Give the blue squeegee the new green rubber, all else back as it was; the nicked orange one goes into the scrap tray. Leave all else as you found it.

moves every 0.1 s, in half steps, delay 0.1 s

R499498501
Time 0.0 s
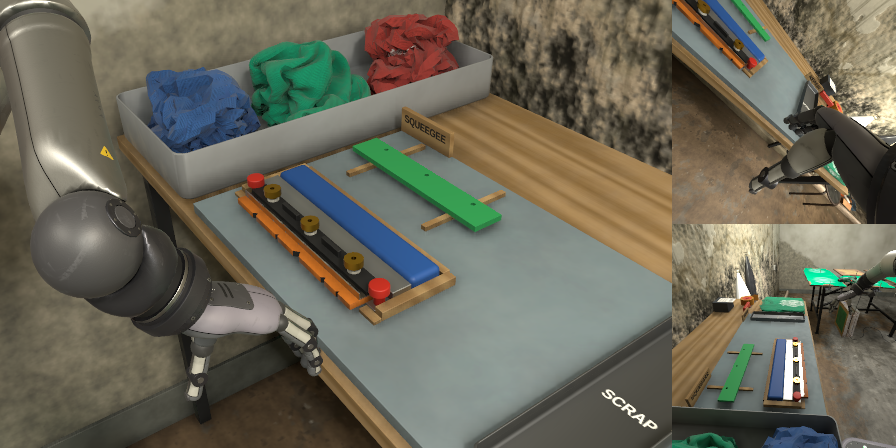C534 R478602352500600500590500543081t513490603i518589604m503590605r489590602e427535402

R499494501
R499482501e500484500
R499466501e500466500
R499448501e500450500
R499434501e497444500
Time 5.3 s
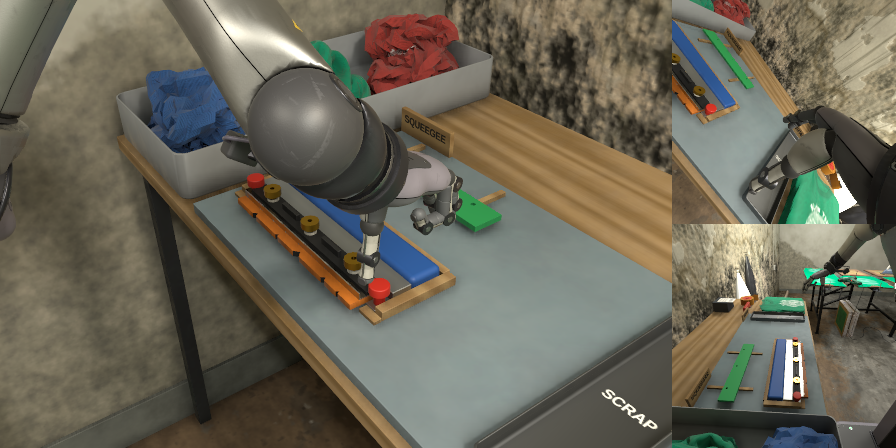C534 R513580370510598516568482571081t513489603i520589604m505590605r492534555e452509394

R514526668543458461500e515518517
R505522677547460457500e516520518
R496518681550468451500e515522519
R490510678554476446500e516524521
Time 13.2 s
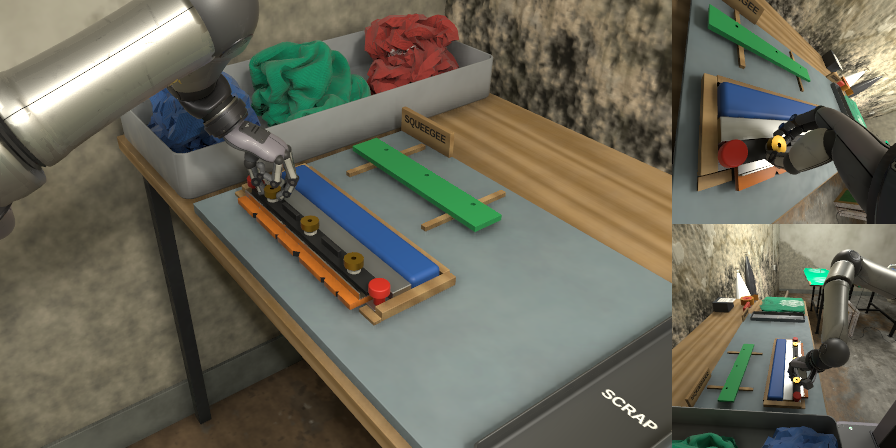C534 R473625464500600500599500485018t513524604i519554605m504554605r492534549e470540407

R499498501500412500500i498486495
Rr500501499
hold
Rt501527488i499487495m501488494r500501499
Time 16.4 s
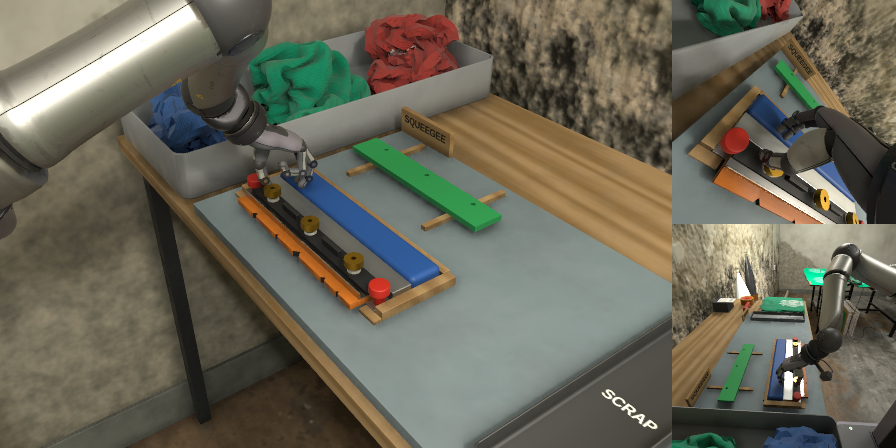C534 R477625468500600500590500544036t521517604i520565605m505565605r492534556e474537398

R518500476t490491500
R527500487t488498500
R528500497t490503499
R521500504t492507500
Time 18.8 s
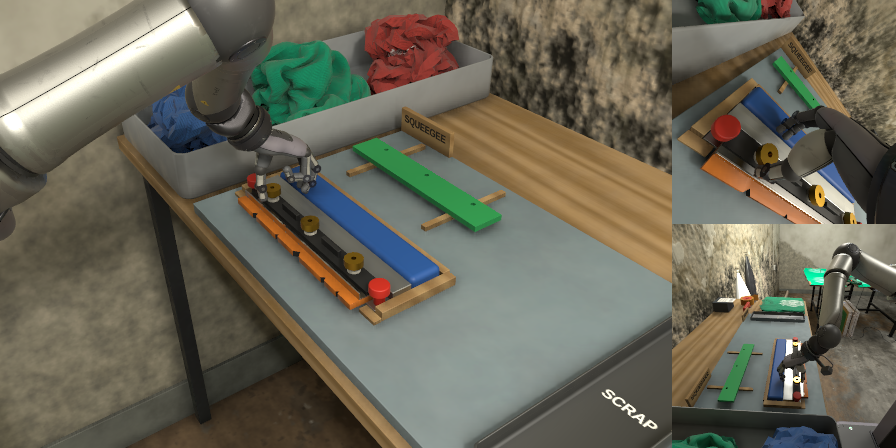C534 R479625464499600500588500547051t513502604i520565605m505565605r492534556e475537394

Rt497512500m501501500
Rt500513499
Rt502512499
Rt504509499
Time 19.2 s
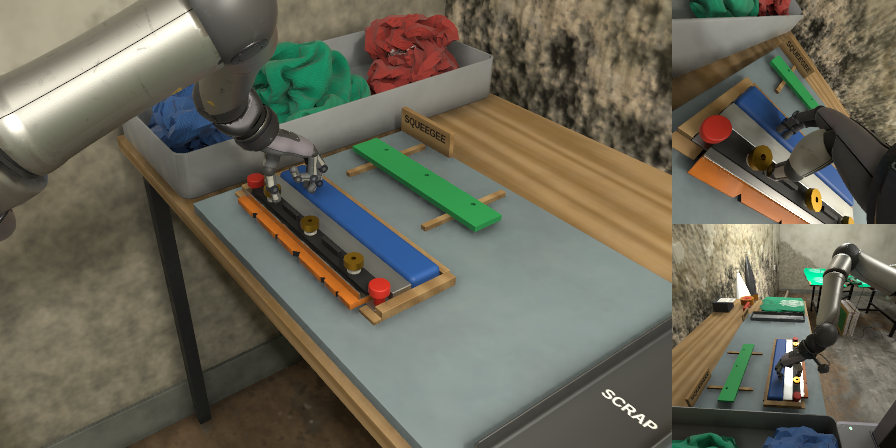C534 R481625464499600500588500547042t507511604i520565605m506566605r492534556e475537393

R500498503t505506500
R504498510t506505500
R510498518t507503501
R509500525501498499500
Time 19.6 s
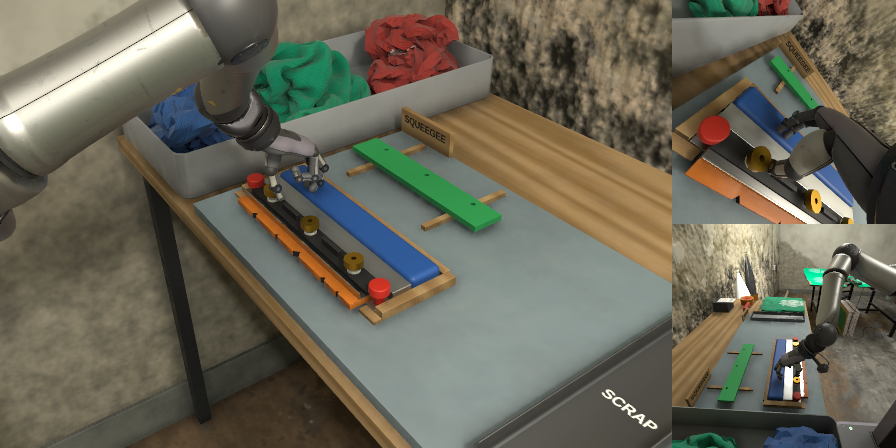C534 R482625465500600500588500547037t508516604i520565605m506566605r492534556e475537393

R502500530t507501501
R489500529t508500501
R478500523t507497500
R471500513t506495500
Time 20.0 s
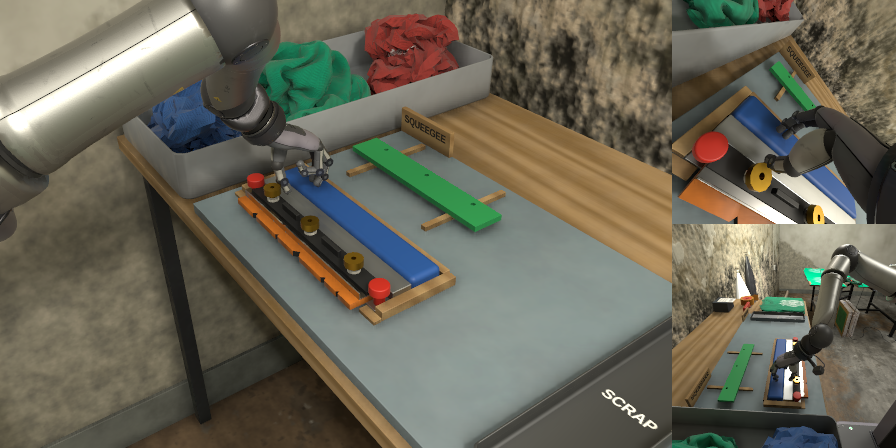C534 R483625469500600501588499548033t512520604i520565605m506566605r492534556e475538396

R466500504t505493500
R467500491499498499500t502491501
R470500482t500489501
R480502475t497489501
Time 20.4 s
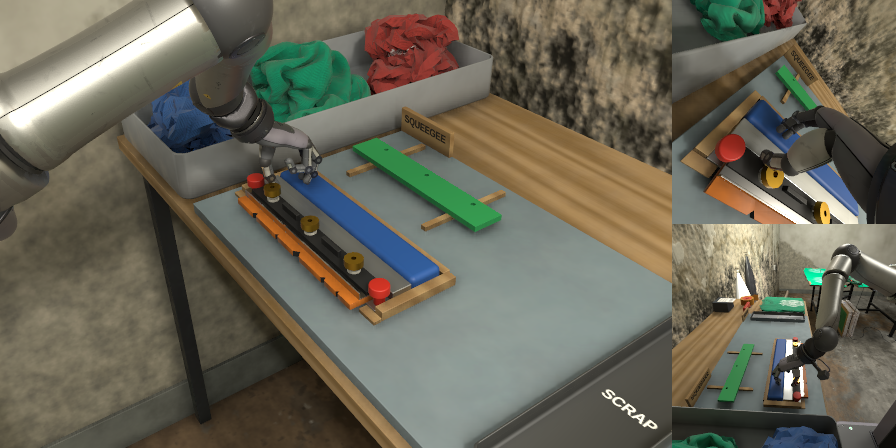C534 R478625470500600501588499548034t520519604i520565605m506566605r492534556e474537398

R489502471t494490500
R505500472t493494500
R515500476500498500500t492497500
R524500484t491500500
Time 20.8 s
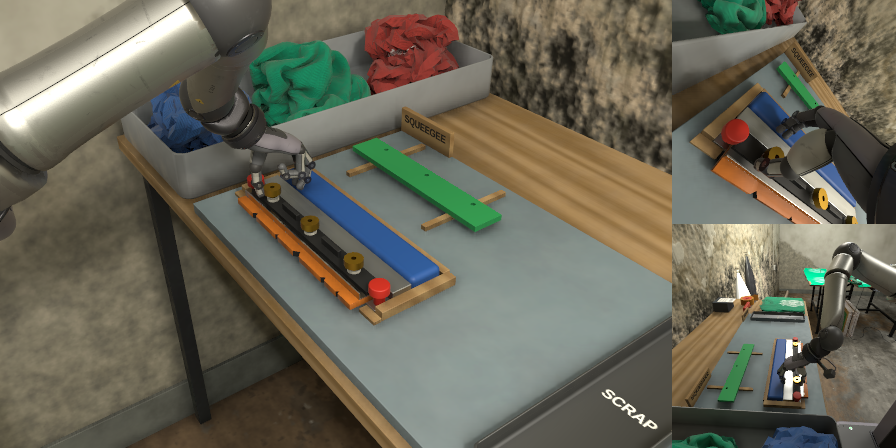C534 R477625466501600500587499549047t518507604i520565605m506566605r492534556e474536396

R528498494t491504500e511508483
R530498506t493507500e507508493
R524498518t496510500
R516500527500498500500t499512500
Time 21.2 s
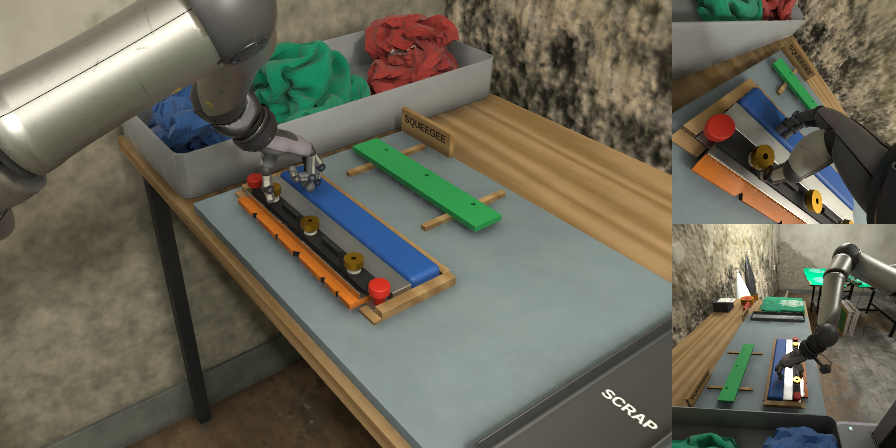C534 R481625465500600500587500549049t508504604i520565605m506566605r492534556e475537393

R505500530t503512500
R492498528t507511500
R482498524t509508500
R471500516t510504500
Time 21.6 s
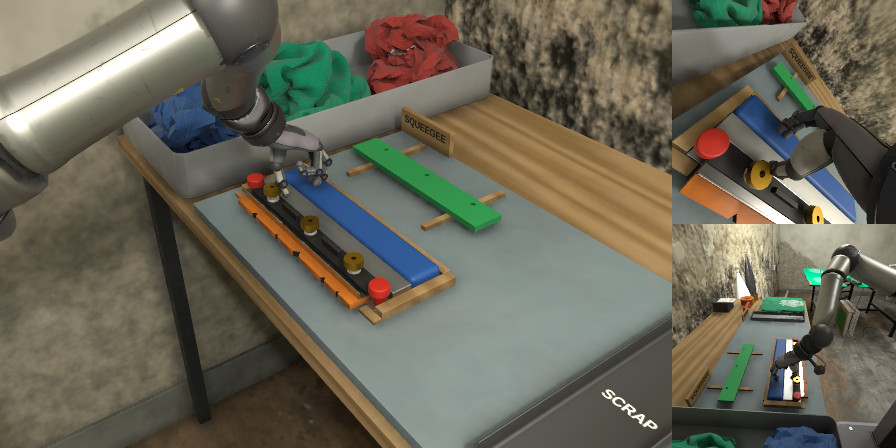C534 R483625469500600500586500550036t505518603i520565605m506566605r492534556e475538395

R466500506500500500500t510499501
R466502492t508494501
R471502481t504491501
R481502474500498500500t500489501
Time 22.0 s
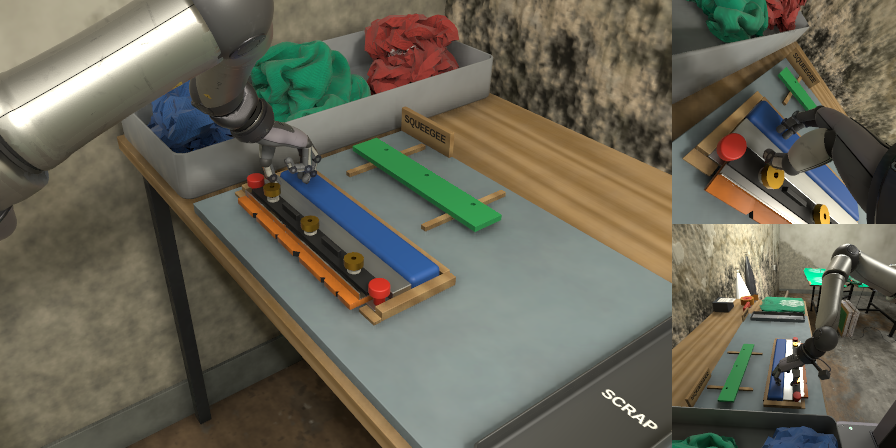C534 R478625470500600500586500551031t518522603i520565605m506566605r492534556e474537398

R492500470t497490501
R506500473t495493501
R516500477t493497500
R524500487t492501500
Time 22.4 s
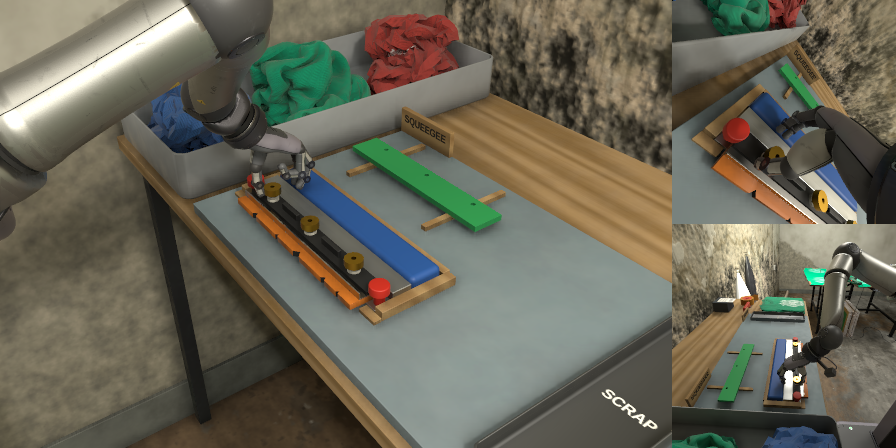C534 R477625466500600501586500551046t518507605i520565605m506566605r492534556e474536395

R528500497t493505500
R529500511500498500500t496508500
R523500519t500509500
R513498527t503509500
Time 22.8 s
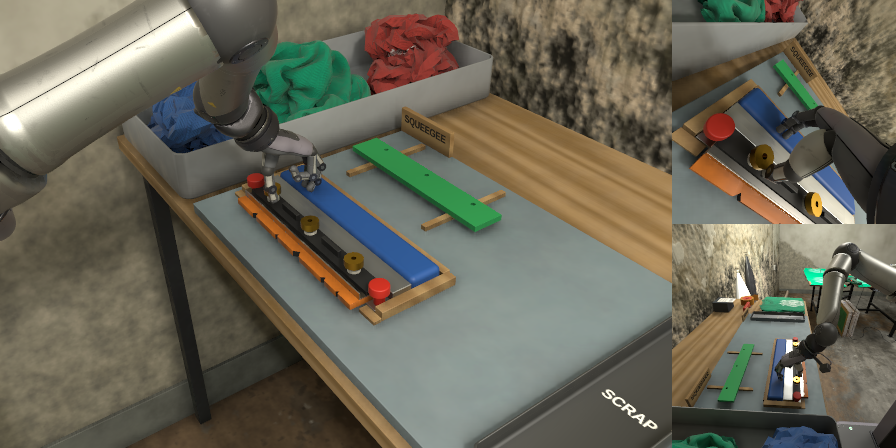C534 R481625465500600500585500552045t507508604i520565605m506566605r492534556e475536393

R501500528t505507500
R488500527t507505500
R479500522499498499500t507501501
R472500512t507497501
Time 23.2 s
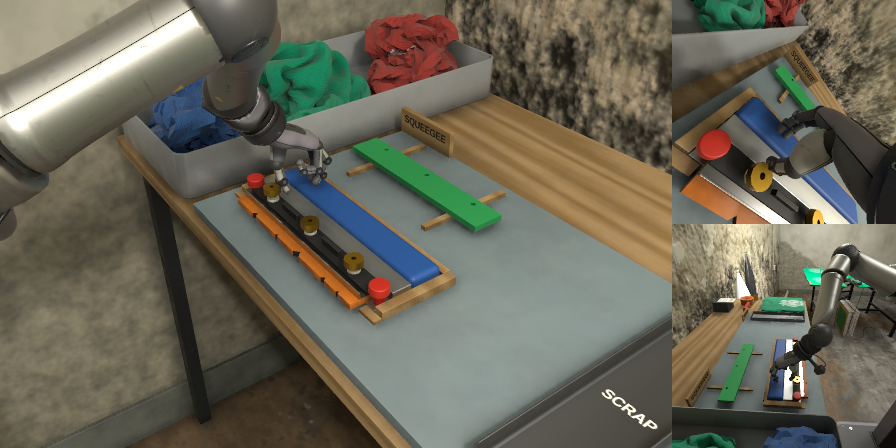C534 R482625469500600500585500552034t510520604i520565605m506566605r492534556e475537395

R468500502t505494501
R467502491t503492501
R471502481t500490501
R482502472500498500500t497490501e508498480
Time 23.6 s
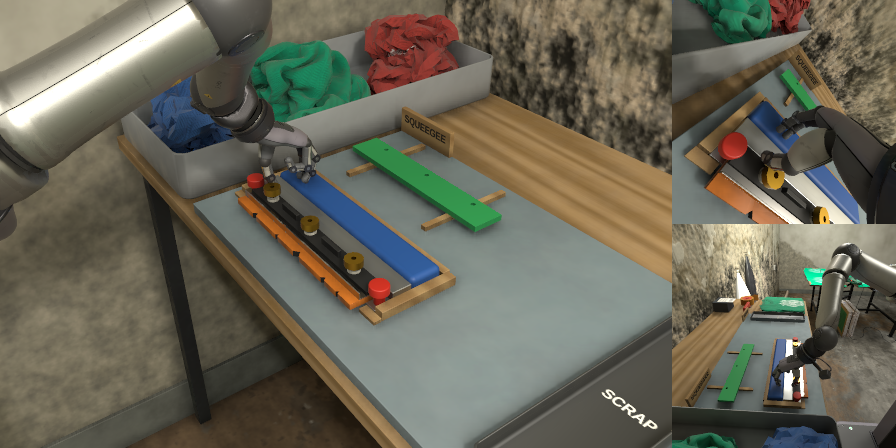C534 R478625470500600500585500553035t518518604i520565605m506566605r492534556e474537398

R492500470t495493500
R499500477t493496500
Rt493500499
Rt494503499
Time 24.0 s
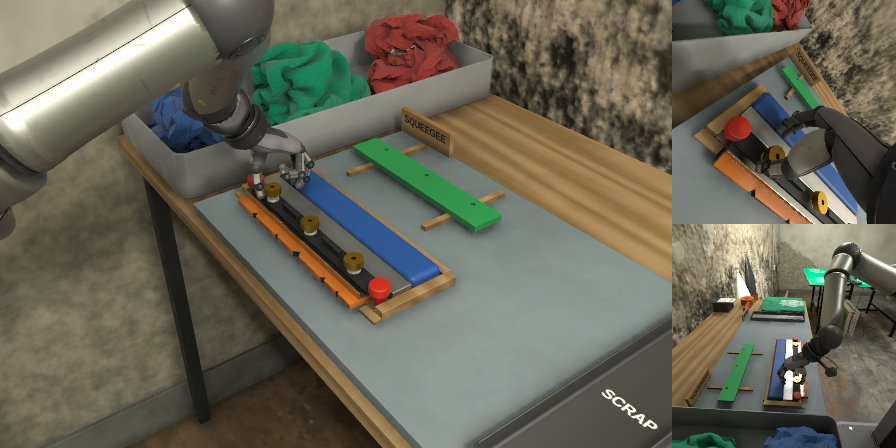C534 R476625466500600500584500554046t515507605i520565605m506566605r492534556e475536395

Rt496505499
Rt498506500
Rt500507500
Rt501508500
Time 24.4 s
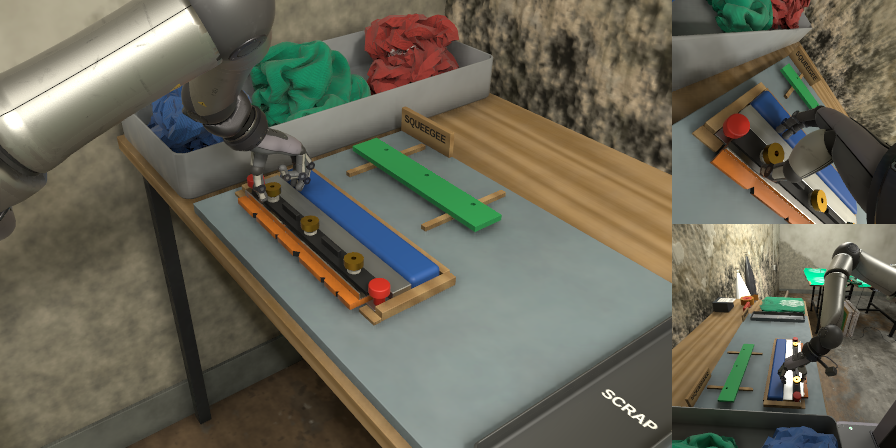C534 R477625466500600500584500554046t509508604i520565605m506566605r492534556e475536394

Rt502508500
Rt503509500
Rt504509500
R496496502500502500500t504510500
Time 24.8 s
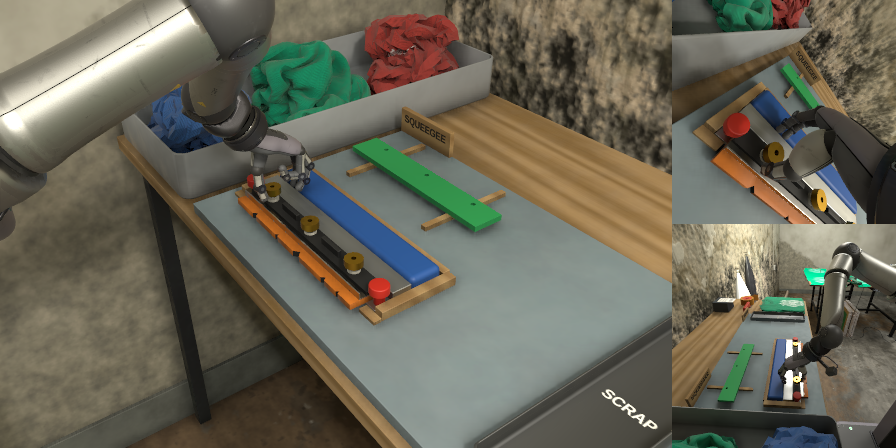C534 R476625465500600500584500554044t510509604i520565605m506566605r492534556e475536394

R490494496500504500500t504510499
R484494493t502505500i500498500m500499500
R483494492501506499500t501507499i499496499m499496499r500500499
R486496492500506500500t500509499i499494499m499494499r500500497
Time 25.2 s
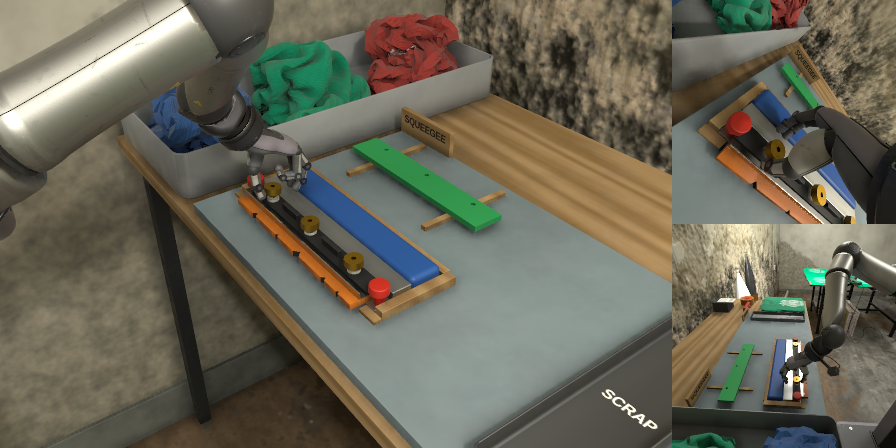C534 R475624465500600500585500553039t513513604i520565605m506566605r492534555e475536394

R489498495500506500500t501513498i499492499m500492499
R494500497500506500500t500509499
R497498500t500508498i500495499m500495499r500500498
Rt500507498r500500498
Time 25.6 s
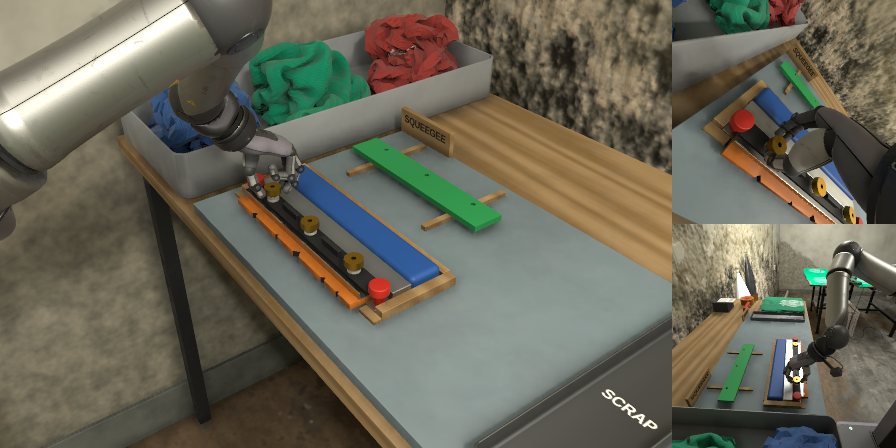C534 R473624464500600500587500550023t513522604i519557604m505558604r492534553e474535395

Rt501510498i500494499m500495499r500500498
Rr500500498
Rt501510498r500500498
Rt501512497i499494499m500496499r500500498
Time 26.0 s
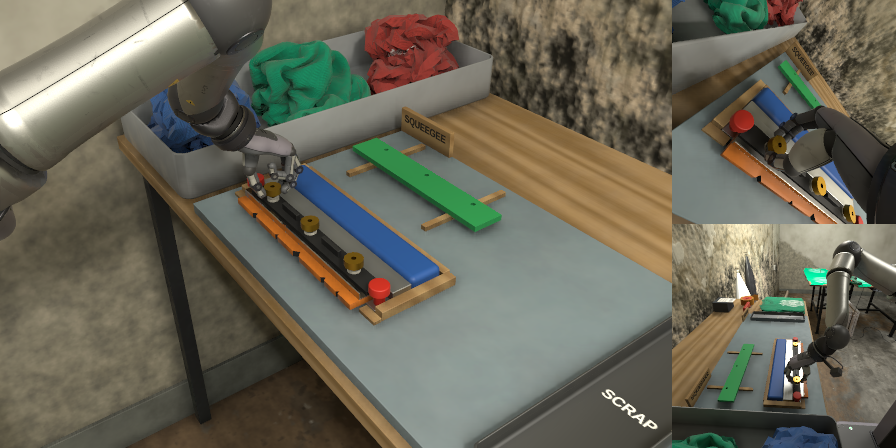C534 R473624464500600500587500549020t513522604i520555604m505555604r492534550e474535395

Rm500495499r500501498
R500498500500488500500
R500498500500468500500
R499498501500450500500r500501499
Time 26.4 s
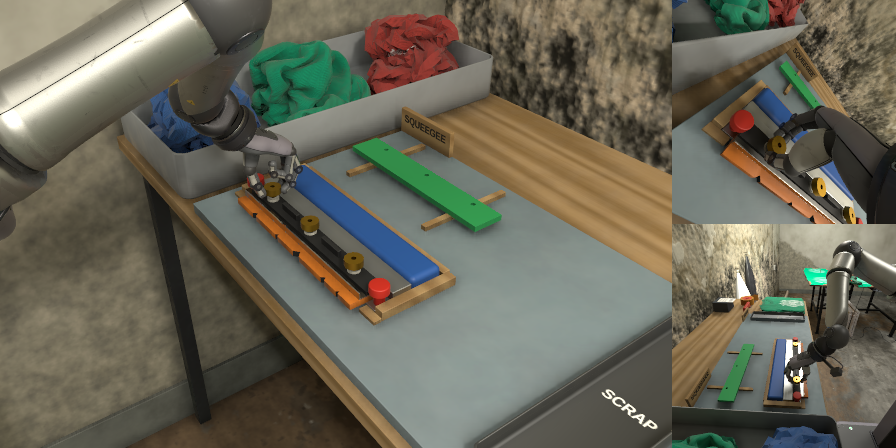C534 R474624464500600500586500552020t513522604i519555605m506554604r492535548e474535395

R499496501500444500500t501513497
R499494501500446500500
R499490501500456500500
R499488501500468500500e504494476
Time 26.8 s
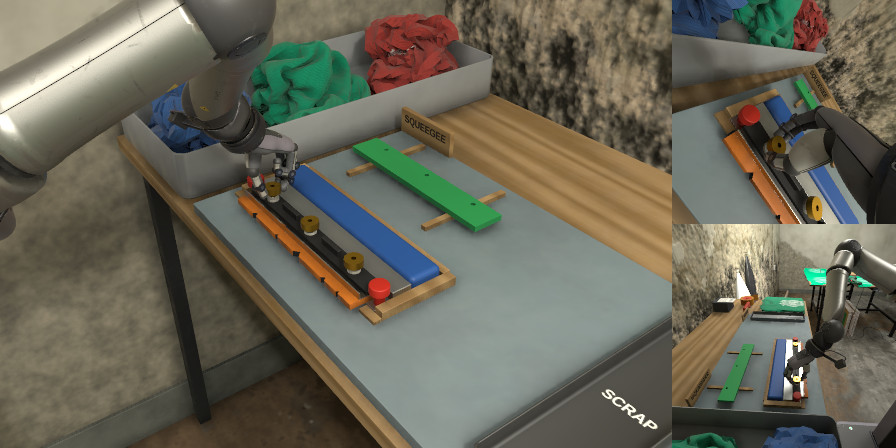C534 R474624464500600500567500575020t513522604i519555605m506554604r492535547e476534389

R499486501500482500500
R499486501
hold
hold
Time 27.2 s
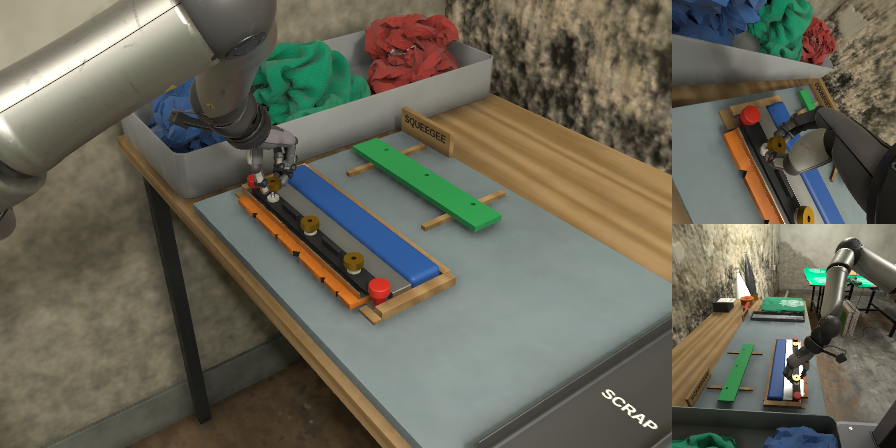C534 R474622464500600500558500581019t513523604i519555605m506554604r492535547e476533386

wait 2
R499496499
R500494500
R513494507500508500500
R527496515500518500500
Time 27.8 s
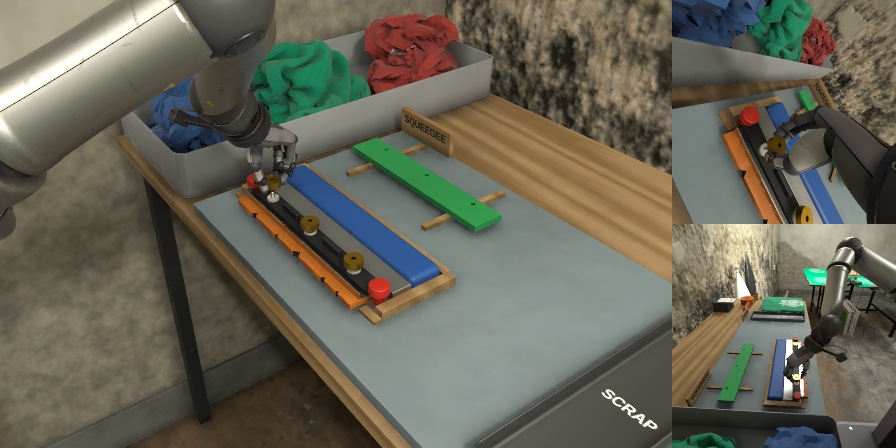C534 R474621464500600500558500581019t513523604i519555605m506554604r492535547e476532386

R546498527500532500500
R563498538500544500500
R580498546499554499500
R589496552499562499500e491528561
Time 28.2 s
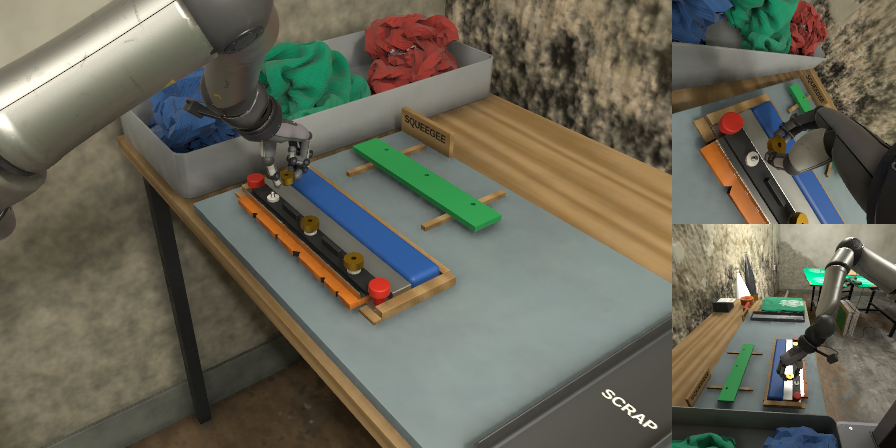C534 R480621467500600500569500572019t513523604i519555605m506554604r492535547e475533390

R595498554501566499500
R593502553501564499500
R582520545501554499500
R562536534500542500500
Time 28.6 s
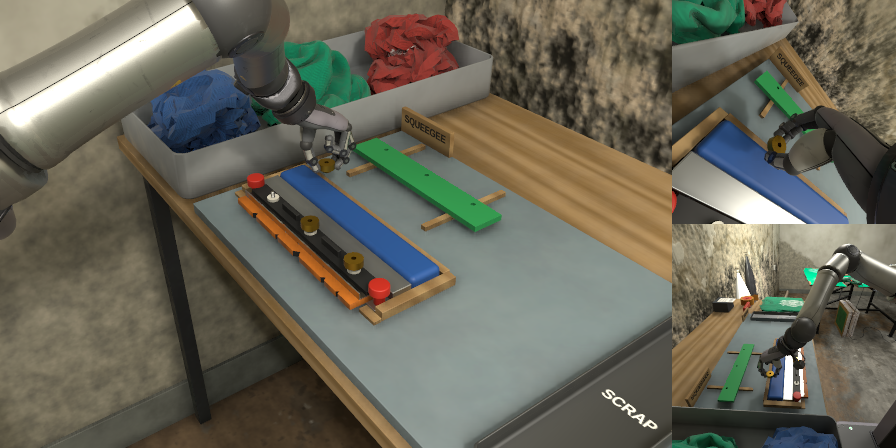C534 R495621476500600500590500543019t513523604i519555605m506554604r492535547e473538400

R536548520500526500500
R517548511
R506538503
R500524500t501509498i500495499m499496499r500501500
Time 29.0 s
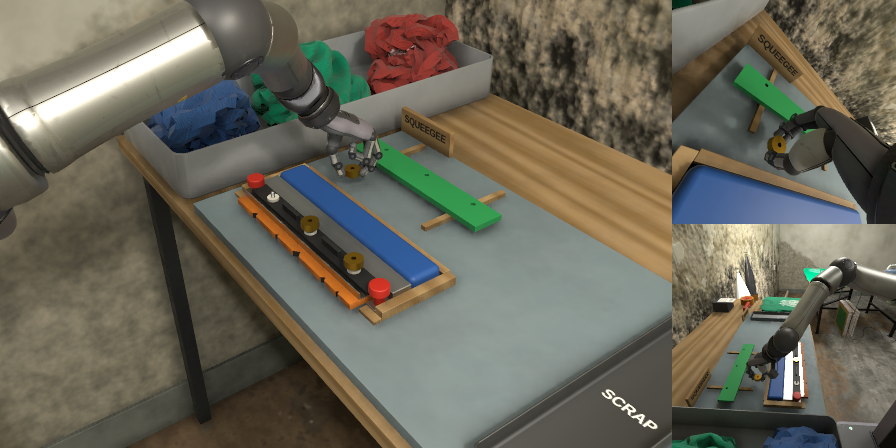C534 R504628481499600500597501526019t513523604i519555605m506555604r492535547e472547408

Rt500503500i500498500m500499500r500501500
R497502500t500499500i500501500m500501500r500499500
Rt500498500i500502500m501502500r500499500
Rt500497500i500504500m500503500
